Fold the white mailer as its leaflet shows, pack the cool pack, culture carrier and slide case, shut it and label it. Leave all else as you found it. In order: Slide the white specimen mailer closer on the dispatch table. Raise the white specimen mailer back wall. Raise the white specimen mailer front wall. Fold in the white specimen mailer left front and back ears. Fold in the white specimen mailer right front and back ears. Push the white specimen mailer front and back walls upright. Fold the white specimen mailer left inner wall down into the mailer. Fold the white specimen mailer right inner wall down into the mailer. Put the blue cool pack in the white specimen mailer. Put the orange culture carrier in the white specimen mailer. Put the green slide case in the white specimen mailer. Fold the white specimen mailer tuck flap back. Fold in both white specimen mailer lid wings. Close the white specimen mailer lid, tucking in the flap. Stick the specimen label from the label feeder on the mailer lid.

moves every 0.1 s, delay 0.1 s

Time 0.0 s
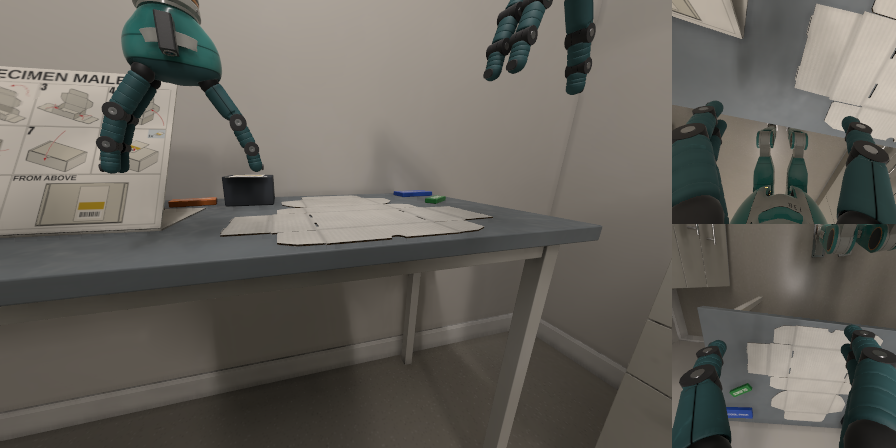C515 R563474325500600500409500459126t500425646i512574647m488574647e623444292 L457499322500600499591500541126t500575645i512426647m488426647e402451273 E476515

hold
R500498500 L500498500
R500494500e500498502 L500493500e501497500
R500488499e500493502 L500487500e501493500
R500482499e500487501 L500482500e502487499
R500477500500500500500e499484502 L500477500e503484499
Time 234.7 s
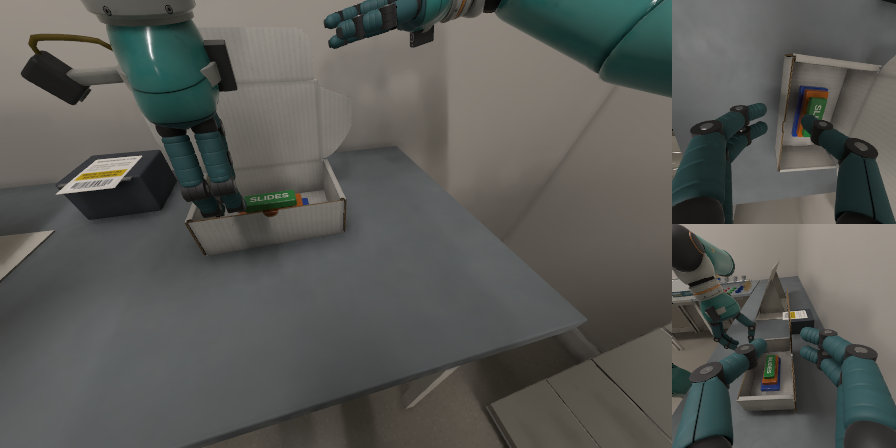C542 R504503353406524475475505597036t500473645i512526646m488526646e581503296 L471537306496599516473483595037t500528645i512473647m488474646e407490262 E486542

hold
L500500499
hold
hold
hold
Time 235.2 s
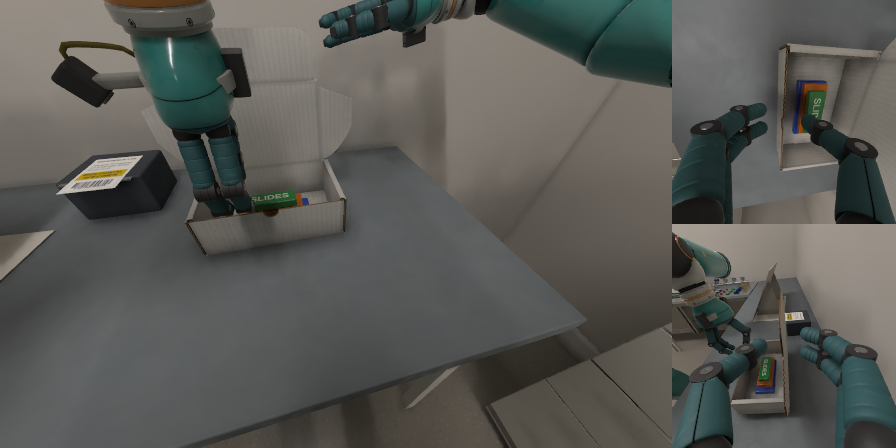C542 R503504354406524475476505597036t500473645i512526646m488526646e578501298 L472537307496598517476482595037t500528645i512473647m488474646e409490264 E486542

R500501500
L499499500
hold
L500500500
hold
R497501499 L500504500
R488503495501500500500 L499517503
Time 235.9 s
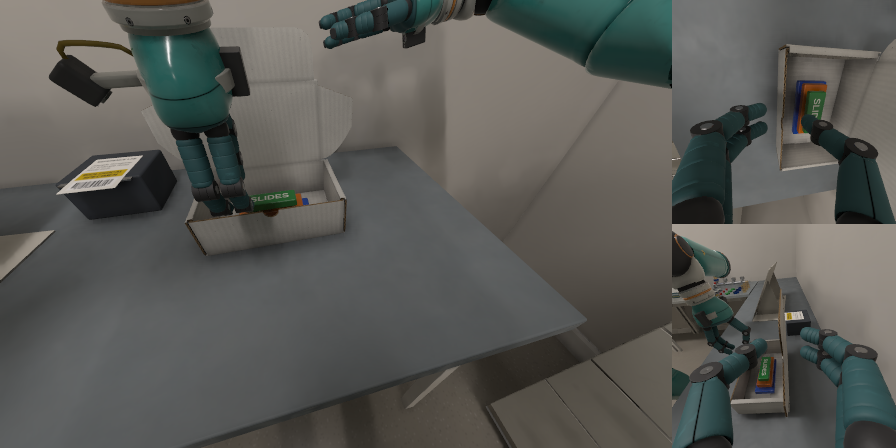C542 R503504355406524475476505597036t500473645i512526646m488526646e578501298 L472537307496598517476482595037t500528645i512473647m488474646e409489264 E486542

R479505491502500501500 L499529505
R476506490502500501500 L499534506
R479505491502500501500 L499529505
R489503495 L499516503
hold
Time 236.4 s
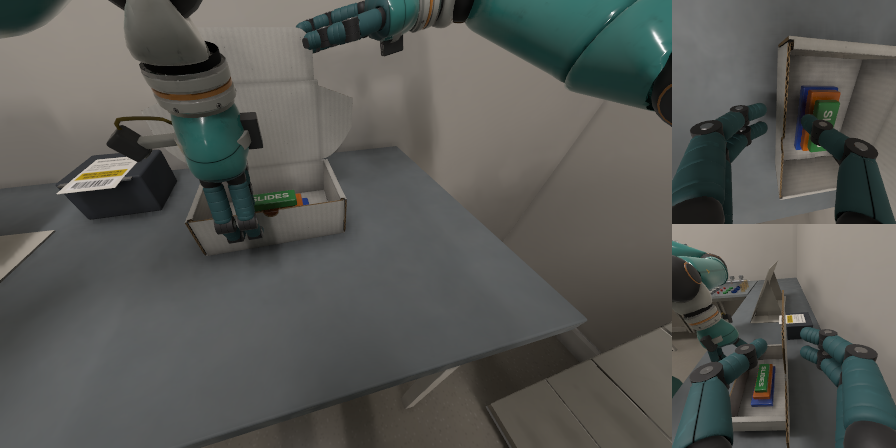C542 R493506351406524476476502597036t500473645i512526646m488526646e575505296 L472551309496598517476482595037t500528645i512473647m488474646e410495262 E486542

hold
hold
Rt500504500i500496500m500496500 Lt500495500i500505500m500505500
hold
Ri500496500 Lt500495500i500505500
Rt500504500i500496500m500496500 Lt500495500i500505500m500505500
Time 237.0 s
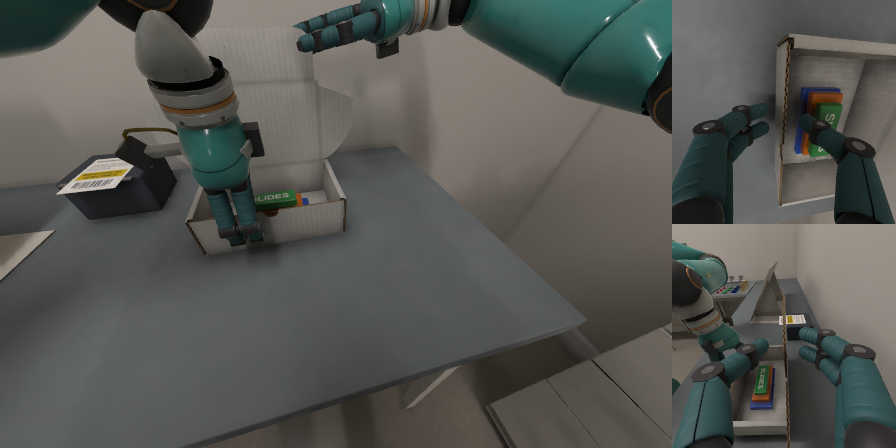C542 R492507350406524476476502597031t500475645i512524646m488524646e574506296 L471552310496598517476482595031t500524645i512476647m488477646e410496261 E486542

Rt500504501i500496501m500496501 Lt500495500i500505500m500504500
Ri500496501 Lt500495500i500505500m500504500
Rt500504500i500495500m500496500 Lt500495500i500505500m500505500
Rt500505500i500494500m500495500 Lt500495500i500505500
Rt500506500i500494500m500495500 Lt500495500i500505500m500505500
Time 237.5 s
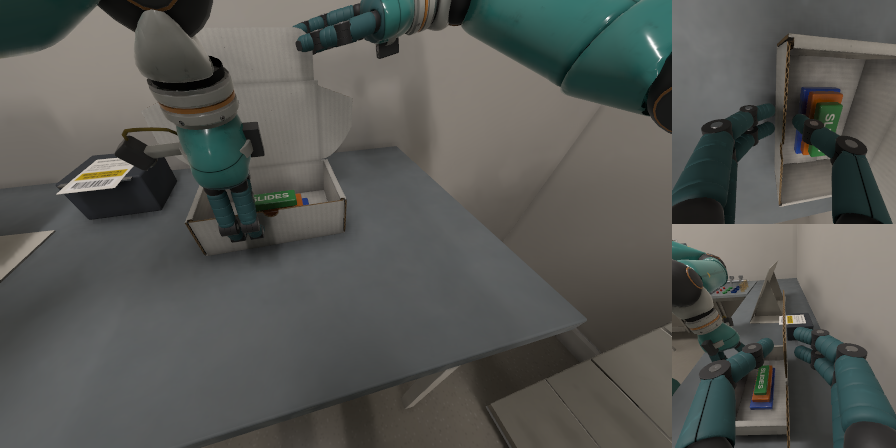C542 R492507350406524476476502597021t500480646i512518647m488519647e574506296 L471552310496598517476482595017t500517645i512483647m488483646e410496261 E486542

Rt500505500i500494500m500495500 Lt500495500i500505500m500505500
Rt500505500i500494500m500495500 Lt500495500i500505500m500505500
Rt500505500i500494500m500495500 Lt500495500i500505500m500505500
Rt500505500i500494500m500495500 Lt500495500i500501500m500505500
Rt500505500i500494500m500494500 Lt500495500m500505500
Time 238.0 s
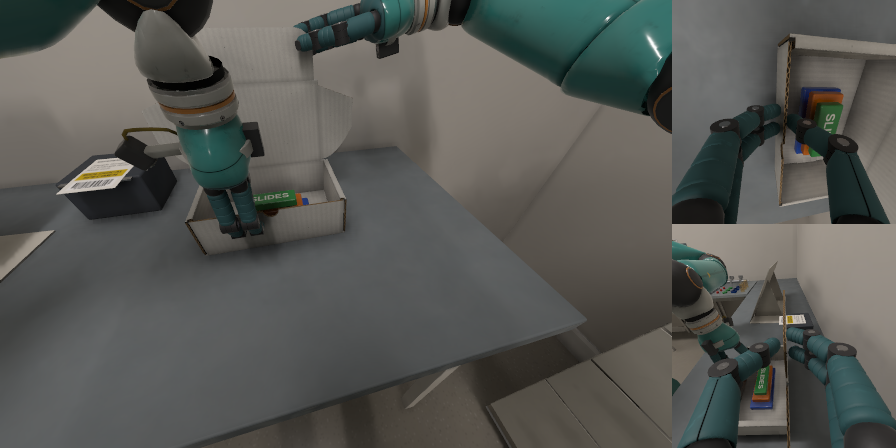C542 R492507350406524476476502597005t500488646i512510647m488512647e574506296 L471552310496598517476482595003t500510645i512489647m488489647e410496261 E486542

Rt500503500i500498499m500494500 Lt500495498i500506498m500505498
Rt500506497i500494497m500496498 Lt500486492i500513494m500512494
Rt500516491i500487493m500490494 Lt500478486i500520491m500519490
Rt500524486i500480490m500483491 Lt500478486i500519491m500519490
Rt500524486i500480490m500483491 Lt500477486
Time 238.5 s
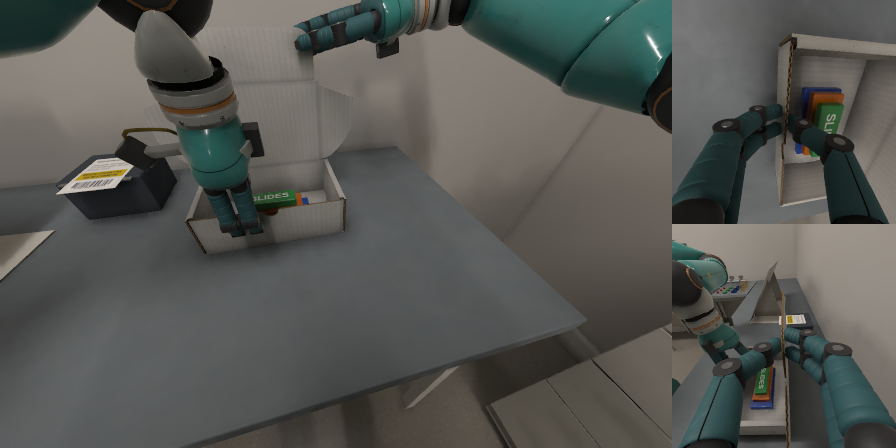C542 R492507350406524476476502597000t500492645i512507647m488507646e574506296 L471552310496598517476482595000t500507645i512492646m488492646e410496261 E486542

Rm500483491
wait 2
R500500499504500500500
R501501495515500502500
R503501492526501505500
R503503490530501506500
R503504491530501506500i500478489m500485492e514518483
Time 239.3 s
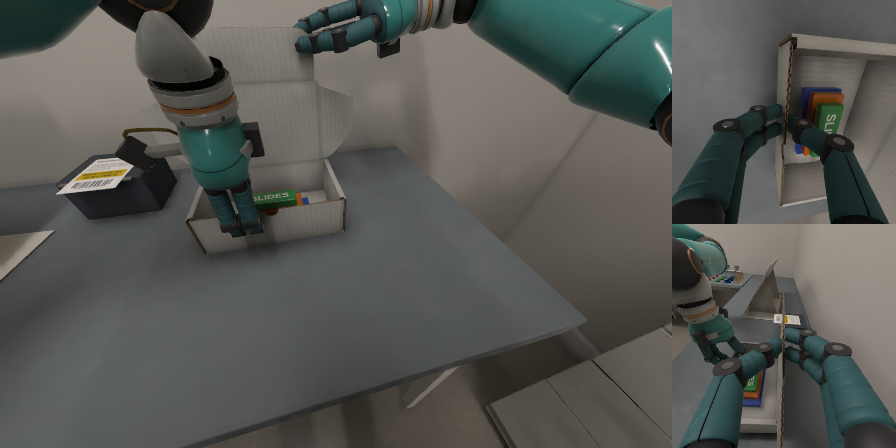C542 R493507348405525482477480595000t500492645i512507647m488506646e577510293 L471552310496598517476482595000t500506645i512492646m488492646e410496261 E486542

R502506491530501505500
R503507492531501505500
R503509493531501506500i500475487m500487493
R502511494531502506500
R502511494530502505500 L500500500
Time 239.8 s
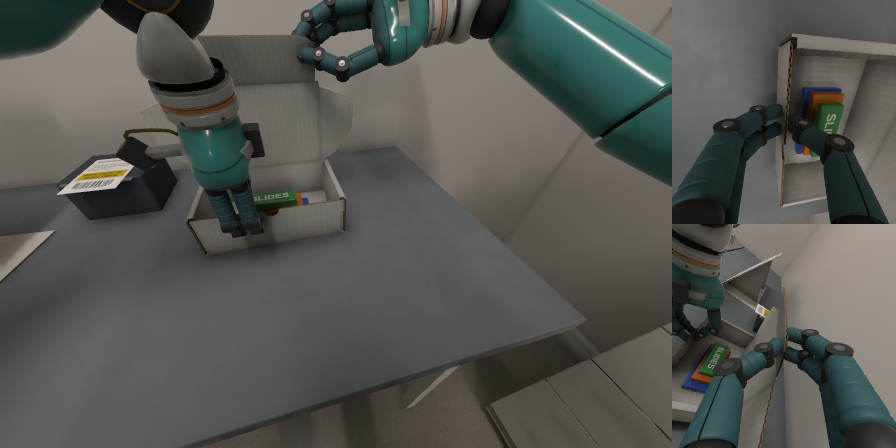C542 R494509344402519496483430569000t500492645i512509648m488504645e583520283 L471552310496598517476482595000t500507645i512492646m488492646e410496261 E486542

R502512495530502505500
R502513496531503506500
R502513497531503507500
R502514498531503507500
R501514499530503507500
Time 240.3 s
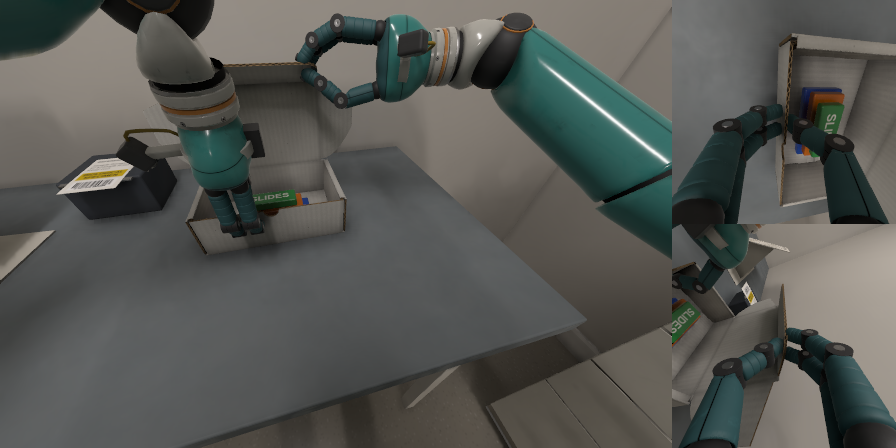C542 R494514341400506507496402520000t500492645i512508647m488504645e581531271 L471552310496598517476482595000t500507645i512492646m488492646e410496261 E486542

R501514501530503507500m500488494
R501514502530503507500
R500514503530504508500
R500514504530504508500
R499513506530503508500
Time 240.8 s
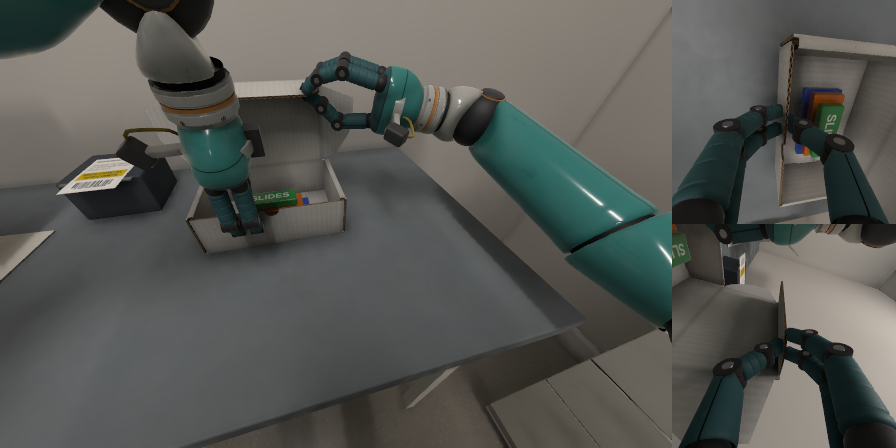C542 R495521340401486510510407465000t500492645i512508647m488505646e571536263 L471552310496598517476482595000t500507645i512492646m488492646e410496261 E486542

R498512507531503508500
R498512508531503508500
R498510508526503508500
R499505505515502505500
hold
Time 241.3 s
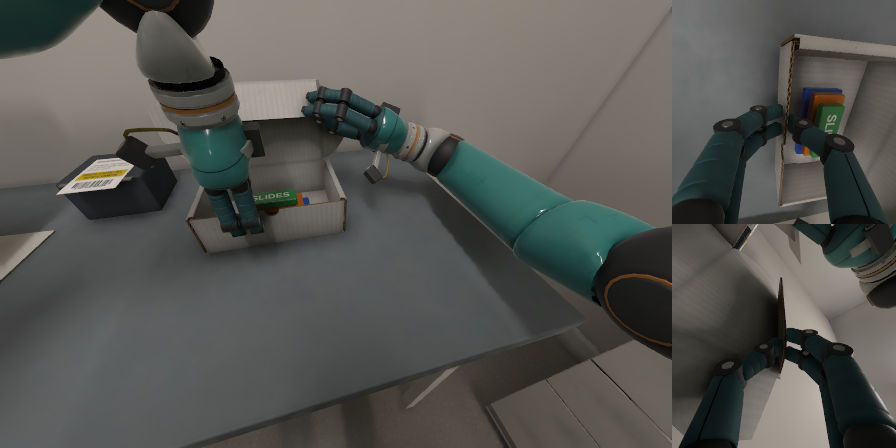C542 R494527343406467500521440423000t500492645i512508647m488505646e561532271 L472552310496598517476482595000t500507645i512492646m488492646e410496261 E486542

hold
L500500500
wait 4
L500500500
hold
hold
hold
R502495495491500496500t500515492i500485493m500492496 Lt500486493i500511496m500511495
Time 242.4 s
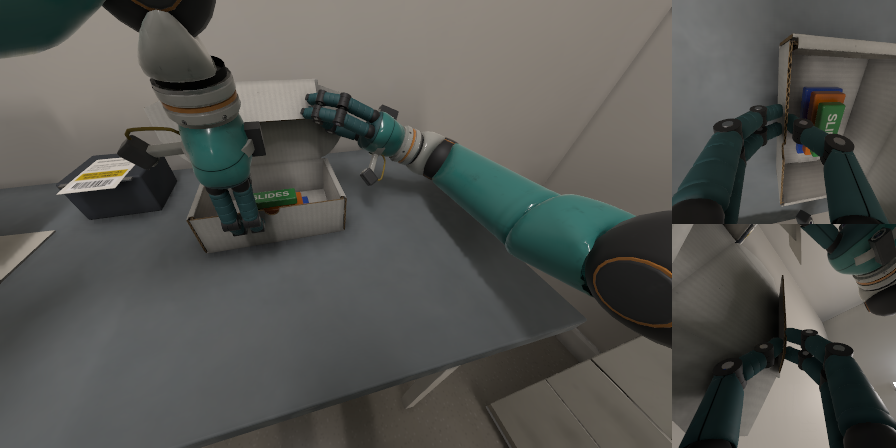C542 R494527344406466500521443420000t500492645i512508647m488505646e561531272 L472552310496598517476482595000t500507645i512492646m488492646e410496262 E486542

R504490489481499493500t500503499i500497499m500499499 Lt500497499i500502499m500502499
R504487488477498493500t500499500i500501500m500501500 Lt500501500i500499500m500499500
R504489490478498494500t500498500i500502500m500503500 L500497499t500502500i500498500m500498500
R512497494486499496500t500497499i500502499m500504500 L500486497t500503500i500497500m500497500
R522504497t500494499i500504499m500507500 L500473495t500506499i500494500m500494500
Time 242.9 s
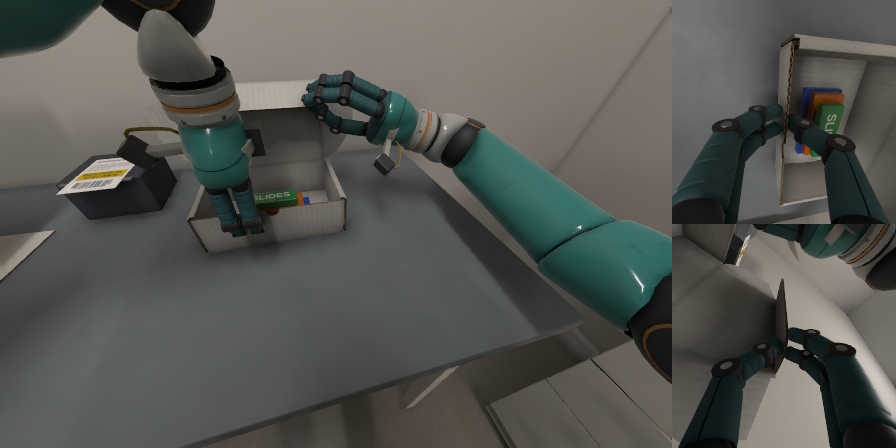C542 R495523340403477507515420443002t500490646i512511648m488506646e567537263 L472551310496598517476482595002t500509646i512491647m488490646e410496262 E486542

R528507498t500486500i500513498m500515500 L501467494t500517499i500486500m500486500
R530504499t500485501i500516499m500517501 L498467494499501499500t500517500i500485500m500486500
R537492503i500511500 L479470500500502491500t500512500m500489500
R541480508502500498500 L458475506501502482500
R525484510509497491500t500498500m500503500 L447478508502503478500t500501500
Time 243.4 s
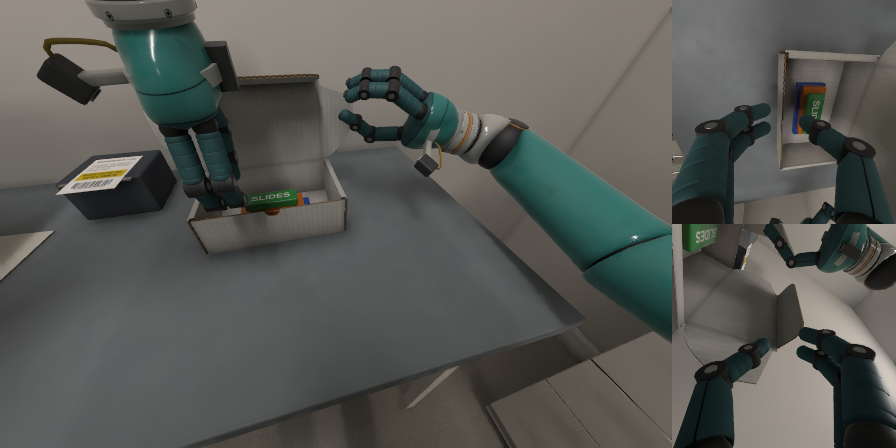C542 R511523339403479508514417446033t500475646i512526646m488523647e576537261 L468535308501598518476483596034t500527645i512476646m488476646e403489260 E486542

R507493509516495483500 L447477509502503478500
R499499509519494479500 L449477511502502478500
R498500508520494478500 L452479514503500478500
R498499508520495478500 L461486522503492479500
R498499508520495478500 L472493531502484480500
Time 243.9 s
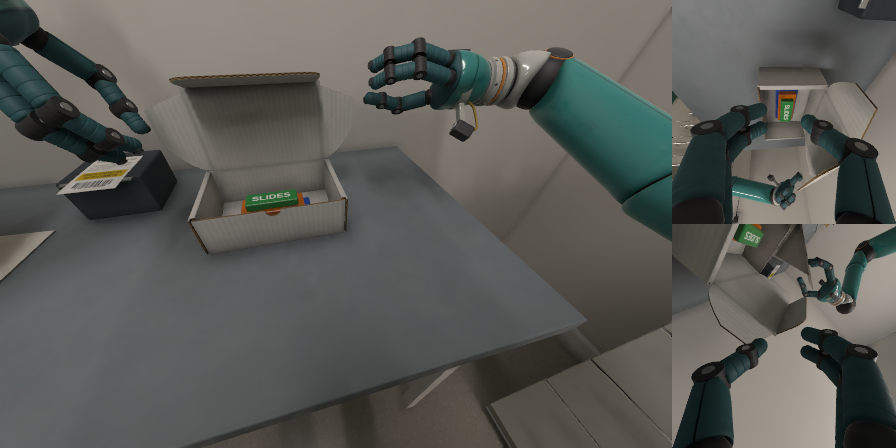C542 R517519344400508497497434425037t500473646i512527647m488526647e585528273 L441522313542588521474489596037t500528645i512474647m488474646e382486237 E486542

R498500508520494478500 L478497535501480481500
R498499507520494478500 L479497534501481482500
R497499507520495478500 L487498520501488489500
R497499507520494478500 L495500506
R497499506520494479500
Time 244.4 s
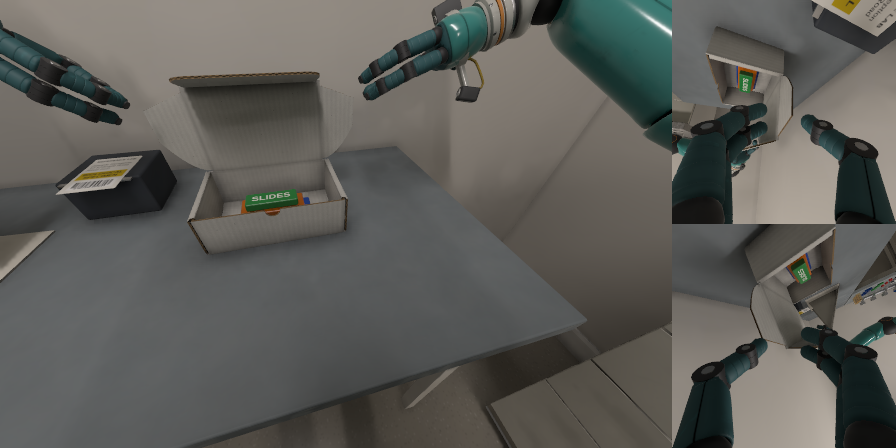C542 R517520348413550498486472405037t500473646i512527647m488526647e590516284 L429519329559571539445500583037t500528645i512474647m488474646e382492234 E486542

R497500506518495480500
R499500504511497488500 L501501500500500500500
R500500501504499496500
hold
R500500500
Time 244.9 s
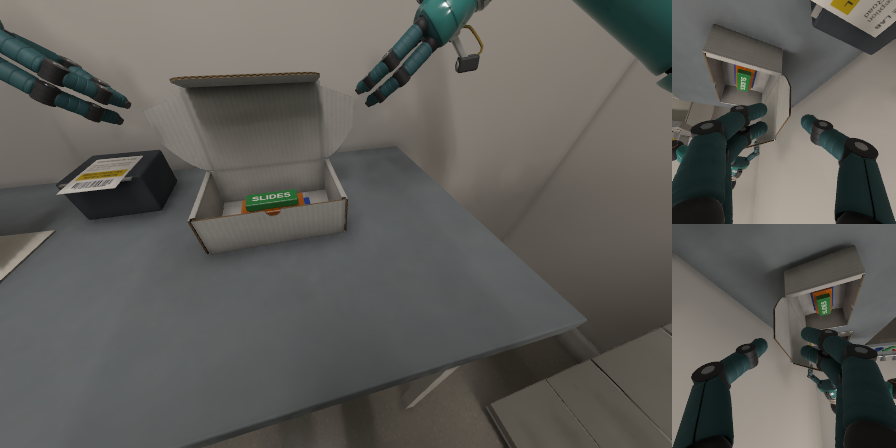C542 R516520351430571507490500401037t500473646i512527647m488526647e592510289 L429520329559571539444500583037t500528645i512474647m488474646e383492234 E486542

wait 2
L500499500
R500499499 L501499500
hold
R500500500
hold
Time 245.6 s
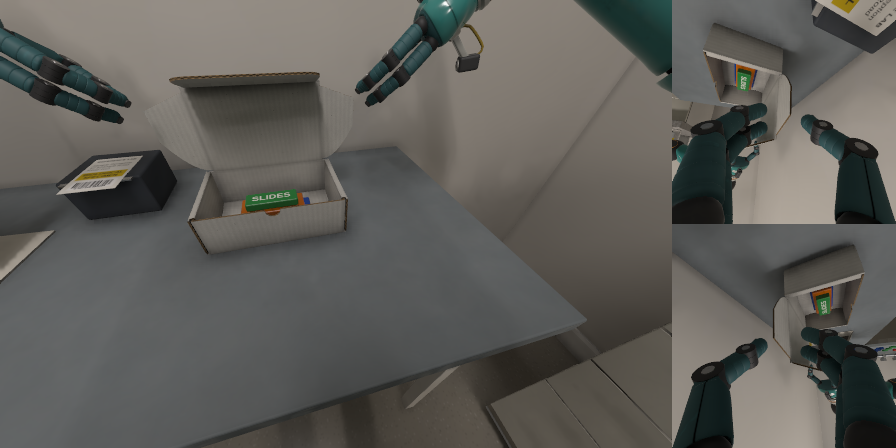C542 R516520351430571507489500401037t500473646i512527647m488526647e592510289 L429519329559571539444500583037t500528645i512474647m488474646e382492235 E486542

hold
R490510502t500506500i500495500m500495500 L508510506t500496500i500505500m500505500
R480521505499500500500 L517521513499500500500
R477525506498500499500t500506500i500495500m500495500 L520525516498500500500t500496500i500505500
R479522506t500506500i500495500m500495500 L518522515t500496500i500505500m500505500
R487514503499500500500t500506500i500495500m500495500 L511514508t500496500i500505500m500505500
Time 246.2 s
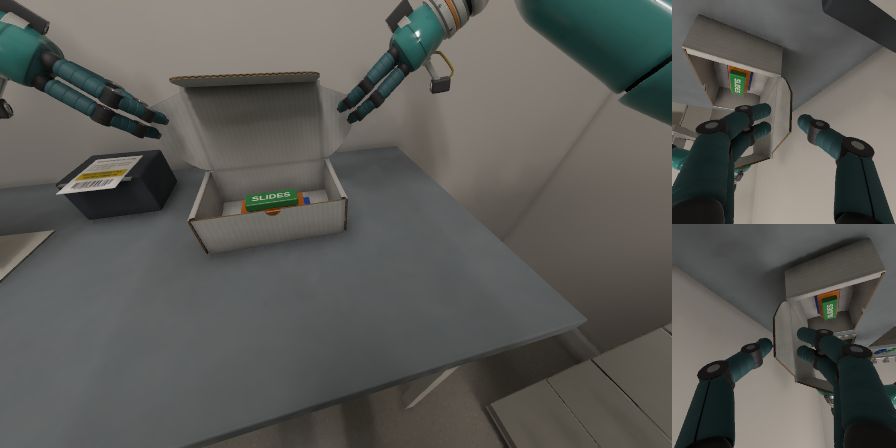C542 R508528353430571506490498401026t500479646i512522647m488522647e587511289 L436528335559571538444502583028t500524645i512478646m488478646e387495239 E486542

Rt500506500i500495500m500495500 L504504502500499500500t500496500i500505500
Rt500506500i500495500m500495500 Lt500496500i500505500m500505500
Rt500506500i500495500m500495500 Lt500496500i500505500m500505500
Rt500506500i500495500m500495500 Lt500496500i500505500m500505500
R500500500t500506500i500495500m500495500 Lt500496500i500505500m500505500
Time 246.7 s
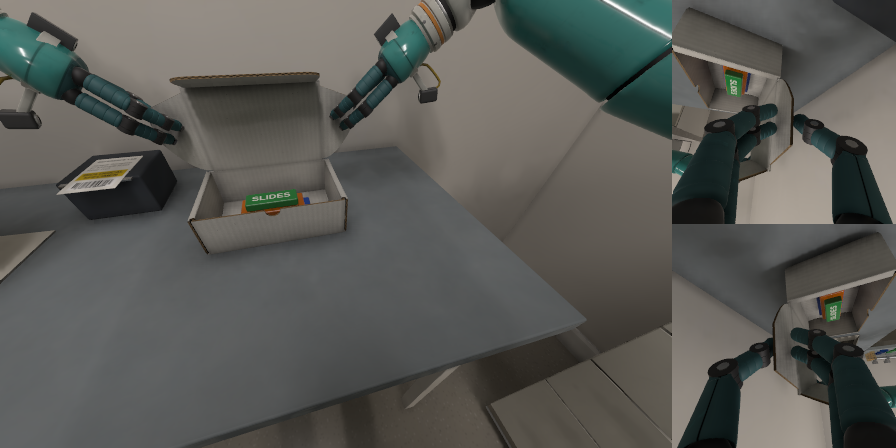C542 R506531353430571505490498401009t500488646i512515647m488514647e584512290 L438530336559571538444502583015t500517645i512486647m488485646e389497241 E486542

Rt500506500i500495500m500495500 Lt500496500i500505500m500505500
R500500499501501500500t500500499i500495500m500499500 L500500499500499500500t500496500i500505500m500505500
R501501493502508501500i500495500 L501501494502492500500t500496500i500505500m500499500
R501502487504515501500i500495500 L504502489504485501500t500496500i500505500m500498500
R501502484505518501500t500506498i500498499m500496499 L506503485506482501500t500498499i500502499m500504499
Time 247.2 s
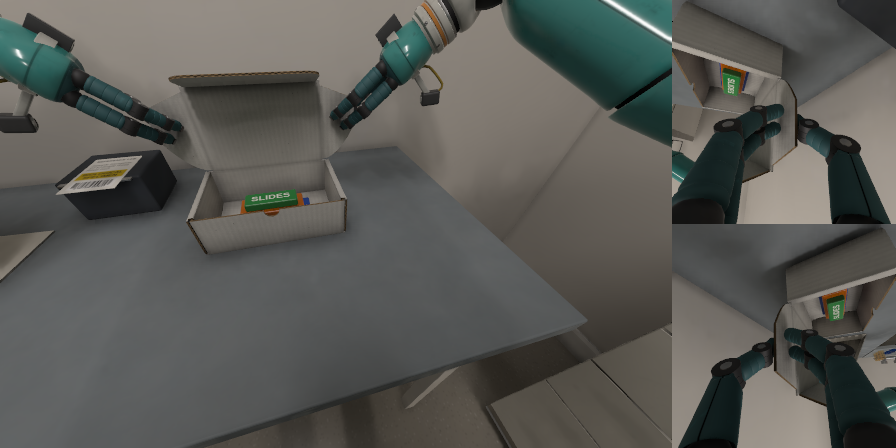C542 R506531352430571513481500402004t500489646i512508647m488512647e586514287 L438530334555571545437500578005t500512645i512493647m488488647e388498239 E486542

R500503484505518502500t500512496i500495497m500492497 L508503485506482500500t500493496i500505497m500511496
R498504485505518503500t500517492i500492495m500488495 L509504487505482500500t500488494i500508495m500515494
R496504485504518503500t500517493i500492496m500487495 L510504489505482499500t500486494m500512495
R494503487502519503500 L511503492503481498500t500487494
R492502490500519503500t500515493 L511502494501481498500
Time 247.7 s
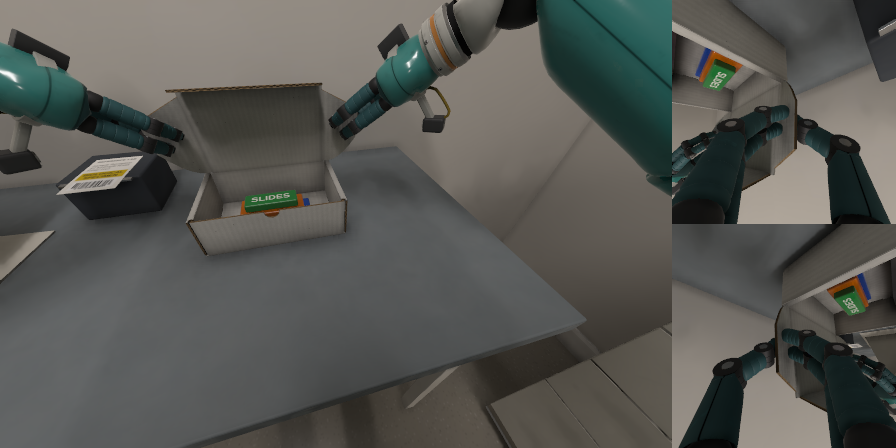C542 R506532344438566543449507414000t500492645i512505645m488510646e591525274 L442532328535565567415492551000t500511644i512498644m488492646e384503226 E486542

R492502492499519502500i500491496 L511501497501481498500
R491501494499519502500m500490496e475516486 L510501499501481497500i500506498m500508497
R491501495499519502500e472515487 L510500499500480497500i500507497m500507497
R491502495499519502500e471513488 L510500499500480498500
R492502495499519502500e471511489 L510501500500481498500
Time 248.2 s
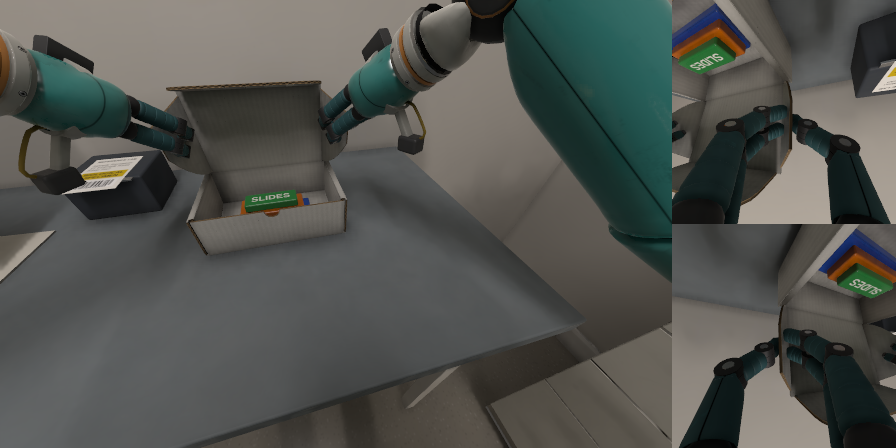C542 R504532341455564563421504439000t500492645i512506646m488509646e581534266 L446532326510563577402496517000t500511644i512496644m488494645e393515227 E486542

R491502495499519502500e470509490 L510501501500481498500
R490502497499519502500e468506492 L510501501500481498500
R489502498499518502500e467504494 L511501502500481498500
R484502498499516501500 L515501505500483498500
R480502498500513501500 L519501507501487499500i500508496m500505498
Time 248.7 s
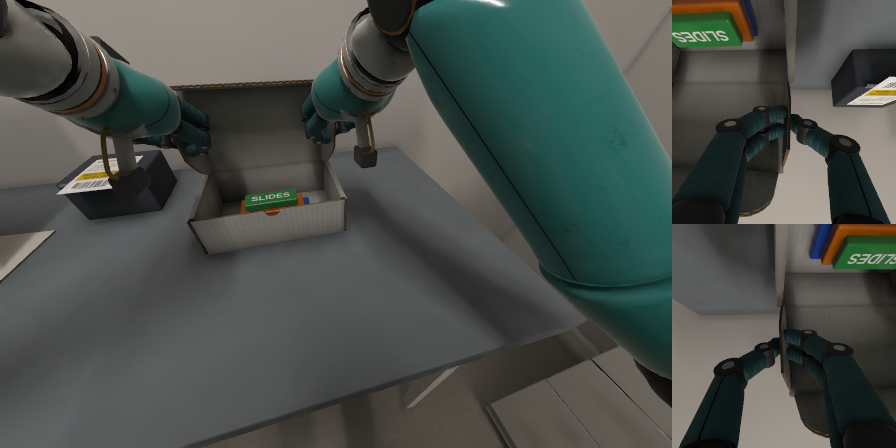C542 R500532339477563574405500470000t500492645i512506646m488508646e565538260 L450532327485563577402500481000t500511644i512496645m488495645e409524234 E486542

R485505496505507502500i500488495m500493497 L515504503505493501500
R494509493509502502500i500486494m500495498 L508508496509498502500i500512494m500501499
R499511491511500502500 L505510492511500503500
R500512491512499502500 L505511492512501504500
R500513492512499502500i500484492m500497498 L504512492512501504500
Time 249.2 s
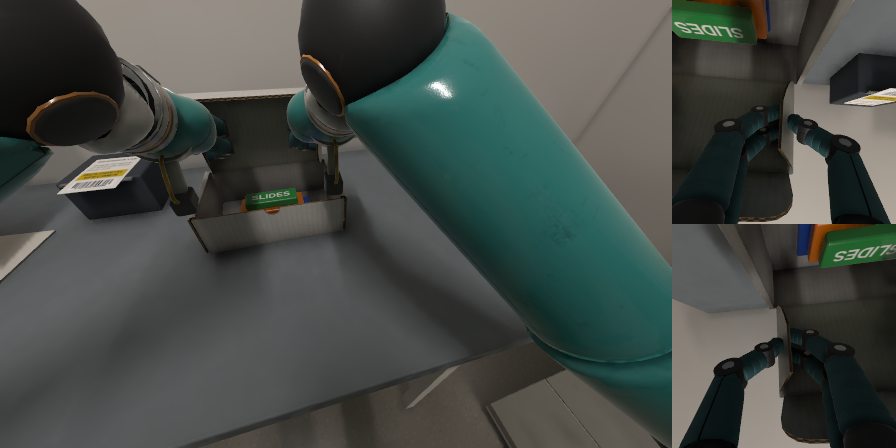C542 R496534336482550585402498480000t500492645i512509647m488506646e561541254 L455534326476550583404501471000t500511644i512494646m488497644e416529233 E486542

R500514492512499503500 L504514492512501503500m500500501
R502517492512499503500 L502516491512501503500
R504519492512499502500 L501519490511501503500
R506521493512499502500 L499521491511501503500m500507497
R506521495511499502500 L498520492511501503500
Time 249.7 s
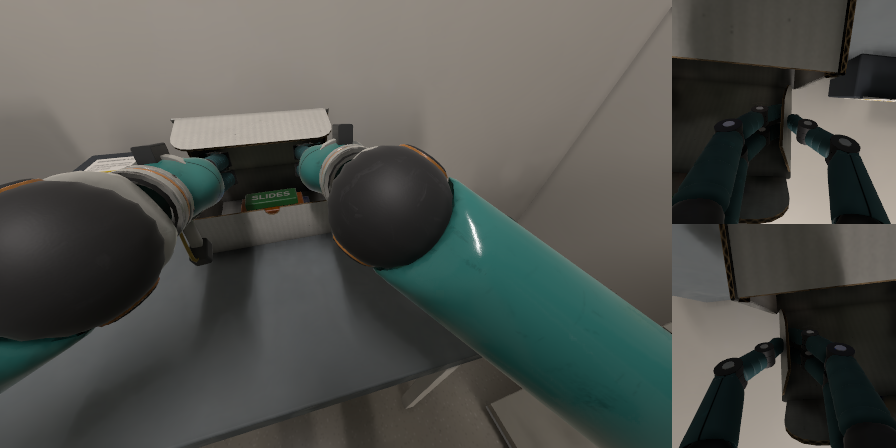C542 R499541332479527594402497479000t500493645i512509647m488507645e571545241 L455540321474527593404503472000t500510644i512494646m488496645e414534220 E486542

R503515497507499500500 L499515495506501503500
hold
hold
hold
R500503501t500507497i500492496m500497499
R501503501t500501500i500499500m500499500
